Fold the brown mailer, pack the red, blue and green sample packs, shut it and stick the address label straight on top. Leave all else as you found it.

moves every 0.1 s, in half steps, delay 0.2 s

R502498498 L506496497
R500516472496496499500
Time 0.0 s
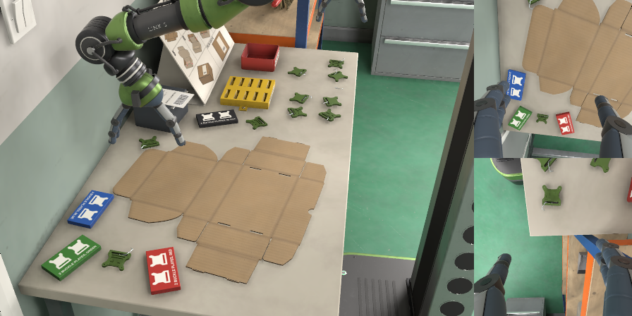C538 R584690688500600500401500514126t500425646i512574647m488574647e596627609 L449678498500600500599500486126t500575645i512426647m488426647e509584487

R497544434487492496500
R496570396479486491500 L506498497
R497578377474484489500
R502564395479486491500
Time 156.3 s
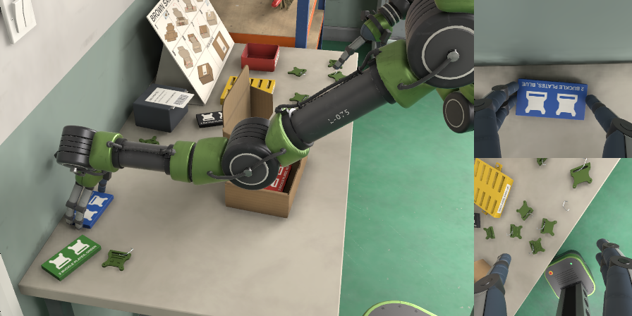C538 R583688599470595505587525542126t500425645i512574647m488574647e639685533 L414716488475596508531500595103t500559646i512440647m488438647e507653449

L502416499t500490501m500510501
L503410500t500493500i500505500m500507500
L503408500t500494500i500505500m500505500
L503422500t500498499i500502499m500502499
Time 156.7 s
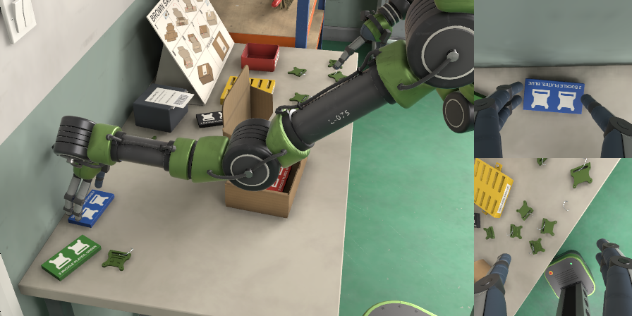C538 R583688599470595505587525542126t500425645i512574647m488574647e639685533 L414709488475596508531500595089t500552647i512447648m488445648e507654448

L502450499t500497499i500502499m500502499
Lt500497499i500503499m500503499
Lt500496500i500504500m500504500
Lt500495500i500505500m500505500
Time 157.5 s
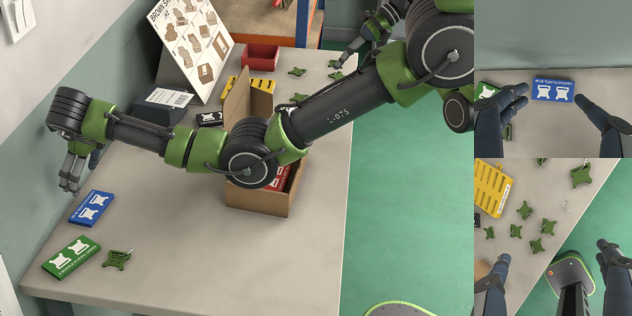C538 R583688599470595505587525542126t500425645i512574647m488574647e639685533 L414696488475597508531500595069t500541646i512456647m488455647e506653449

Lt500495500i500505500m500505500
Lt500495500i500505500m500505500
Lt500495500i500505500m500505500
Lt500495500i500505500m500505500
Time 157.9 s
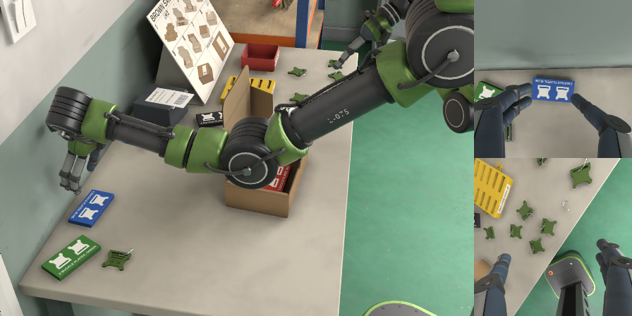C538 R583688599470595505587525542126t500425645i512574647m488574647e639685533 L414696488475597508531500595057t500535646i512461647m488460647e506653449

Lt500495500i500505500m500505500
Lt500495500i500505500m500505500
Lt500495500i500505500m500505500
Lt500495500i500505500m500505500
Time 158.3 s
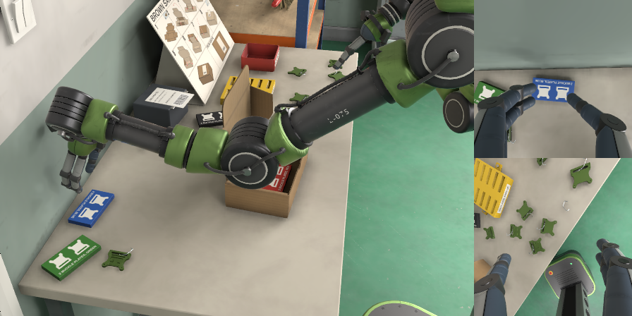C538 R583688599470595505587525542126t500425645i512574647m488574647e639685533 L414696488475597508531500595045t500529646i512467647m488466647e506653449

Lt500495500i500505500m500505500
Lt500495500i500505500m500505500
Lt500495500i500505500m500505500
Lt500495500i500505500m500505500
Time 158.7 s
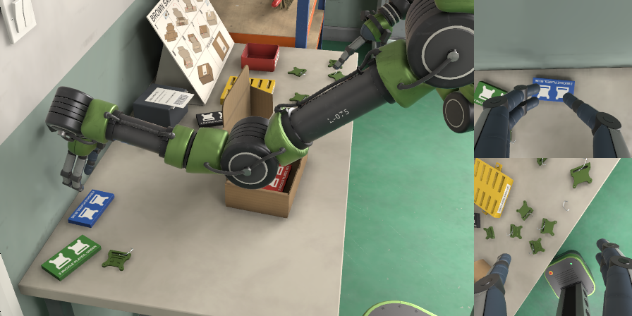C538 R583688599470595505587525542126t500425645i512574647m488574647e639685533 L414696488475597508531500595032t500522646i512474647m488473647e506653449

Lt500495500i500505500m500505500
Lt500495500i500505500m500505500
Lt500495500i500505500m500505500
Lt500495500i500506500m500505500
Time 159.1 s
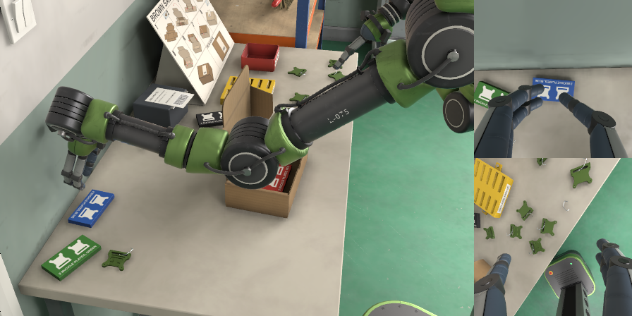C538 R583688599470595505587525542126t500425645i512574647m488574647e639685533 L414696488475597508531500595020t500516646i512480647m488478647e506653449

Lt500495500i500506500m500505500
Lt500495500i500506500m500505500
Lt500495500i500506500m500506500
Lt500503500i500499500m500502500
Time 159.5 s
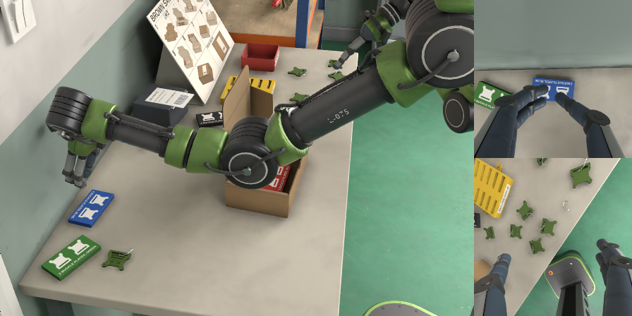C538 R583688599470595505587525542126t500425645i512574647m488574647e639685533 L414696488475597508531500595009t500511646i512485647m488484647e506653449

Lt500515500i500490500m500492500
Lt500521500i500481500m500484500
Lt500523500i500475500m500477500
Lt500524500i500480501m500474500
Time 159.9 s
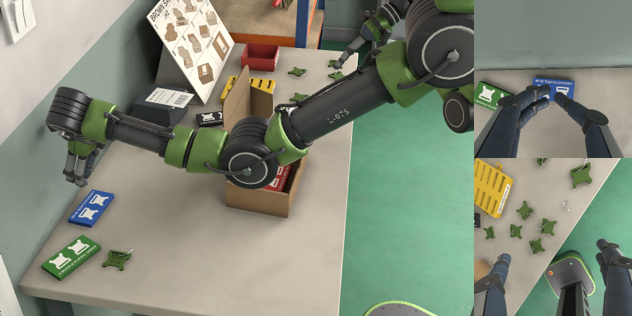C538 R583688599470595505587525542126t500425645i512574647m488574647e639685533 L414696488475597508531500595010t500513646i512486647m488486647e506653449

Lt500525501i500475500m500477501
Lt500528499i500472499m500473499
Lt500529499i500469499m500471499
Lt500521500i500477499m500476499
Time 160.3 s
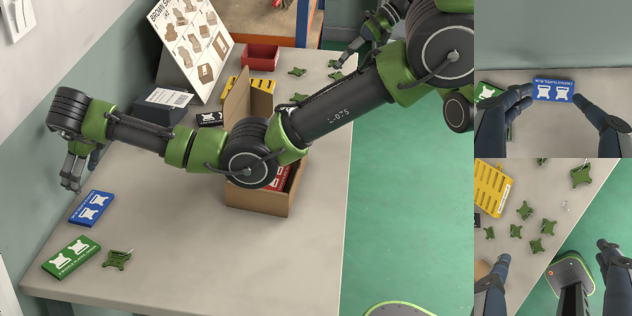C538 R583688599470595505587525542126t500425645i512574647m488574647e639685533 L414696488475597508531500595067t500543647i512459648m488458648e506653449

Lt500511500
Lt500506499
L503512500i500499500
L503538500
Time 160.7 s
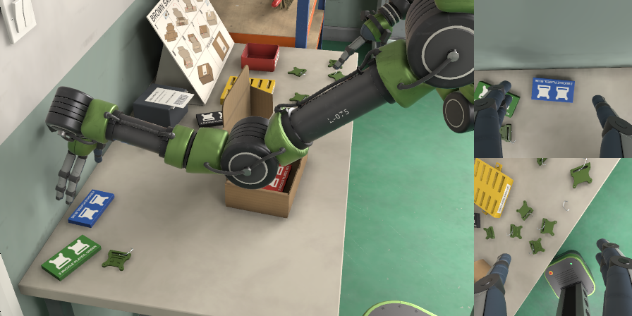C538 R583688599470595505587525542126t500425645i512574647m488574647e639685533 L414696488475597508531500595126t500572646i512427647m488427647e506653449

L504560502
L504572502
L504572502
L503568500
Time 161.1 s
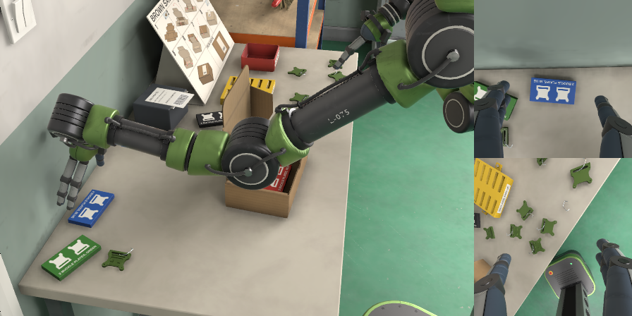C538 R583688599470595505587525542126t500425645i512574647m488574647e639685533 L414701488475597508531500595126t500575645i512426647m488426647e507653449

L503560500
L503550500
L503534500
L502518499
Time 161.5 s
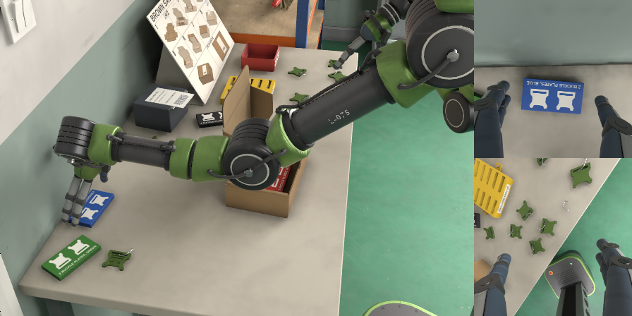C538 R583688599470595505587525542126t500425645i512574647m488574647e639685533 L414714488475597508531500595126t500575645i512426647m488426647e507654449

hold
hold
hold
L502500499502500499500t500499500i500501500m500501500
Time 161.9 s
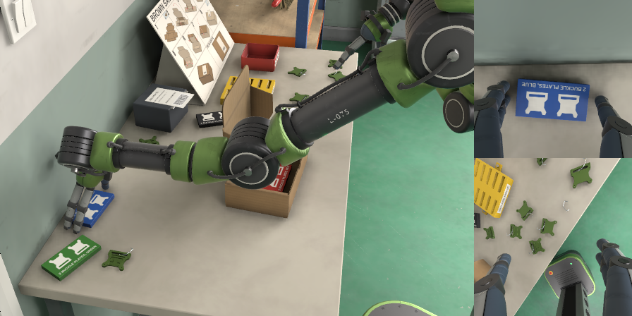C538 R583688599470595505587525541126t500425645i512574647m488574647e639685533 L414717489475596508531501595126t500575645i512426647m488426647e506653449

Lt500495500i500505500m500505500
Lt500495500
Lt500495500i500504499m500506500
Lt500495500i500504500m500507501
Lt500495500i500504500m500508501
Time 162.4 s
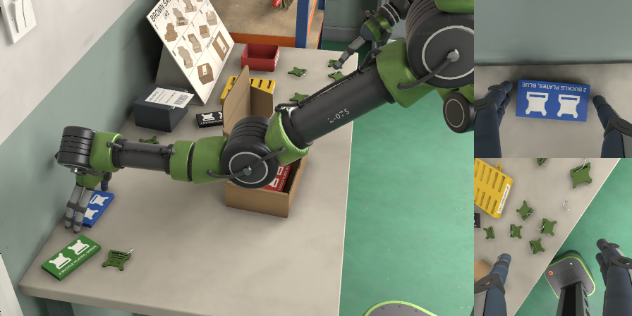C538 R583688599470595505587525542126t500425645i512574647m488574647e639685533 L414717488475597508531501595125t500571646i512431647m488427646e506653449

Lt500495500i500505500m500508501
Lt500496500m500508501
Lt500496500i500504500m500508502
Lt500496500i500504500m500509502
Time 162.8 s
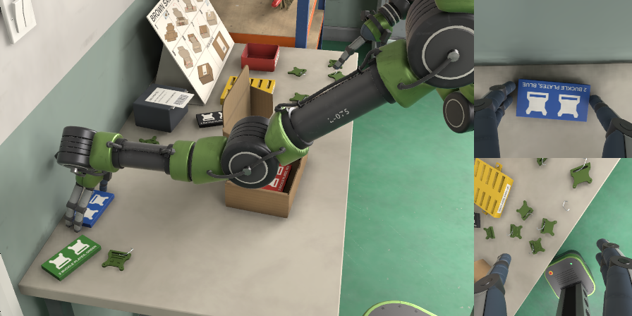C538 R583688598470595505587525542126t500425645i512574647m488574647e639685533 L414717488475597507531501595114t500565646i512436647m488431645e506653449

Lt500501500i500499500
Li500499500m500508501
Lm500508501
Lm500508501
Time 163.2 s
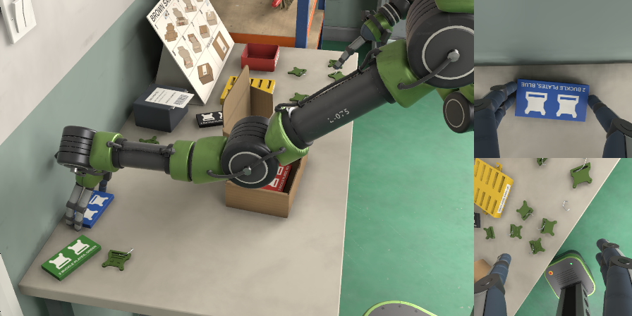C538 R583688598470595505587525542126t500425645i512574647m488574647e639685533 L414717488475597507531501595110t500562645i512437646m488433645e506653449

Lm500508501
Lm500509501
hold
Lm500509501
Lt500498501i500502501m500505502
